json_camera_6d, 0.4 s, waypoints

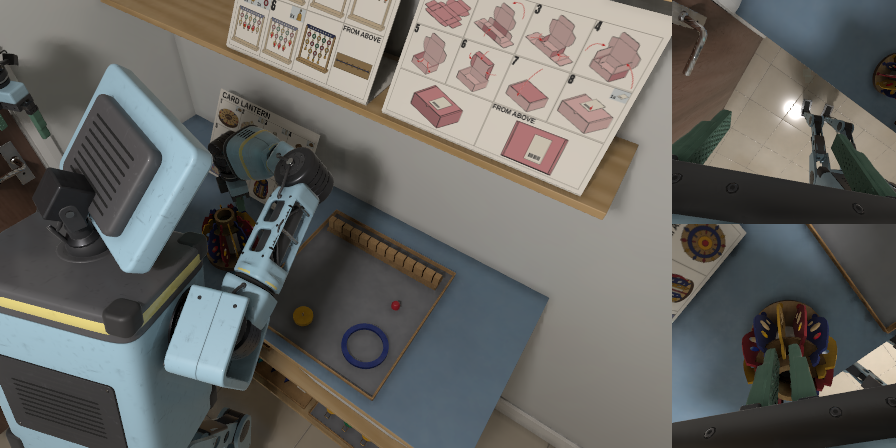R -273 -55 1317, 0 65 76, 41 70 -59, 13. L -749 -228 1104, -1 65 76, 97 20 -16, 110. Base. Camera 1157, 0 -65 -76
{"right": {"position": [-0.273, -0.055, 1.317], "rotation": [0.912, -0.313, 0.264, 0.410, 0.696, -0.589], "gripper": 0.013}, "left": {"position": [-0.749, -0.228, 1.104], "rotation": [0.257, -0.734, 0.628, 0.966, 0.204, -0.158], "gripper": 0.110}, "base": [0.000, 0.000, 0.000]}

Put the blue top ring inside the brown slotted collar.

{"right": {"position": [-0.220, -0.037, 1.275], "rotation": [0.739, -0.489, 0.463, 0.667, 0.626, -0.404], "gripper": 0.030}, "left": {"position": [-0.748, -0.228, 1.104], "rotation": [0.257, -0.735, 0.628, 0.966, 0.204, -0.158], "gripper": 0.110}, "base": [0.000, 0.000, 0.000]}
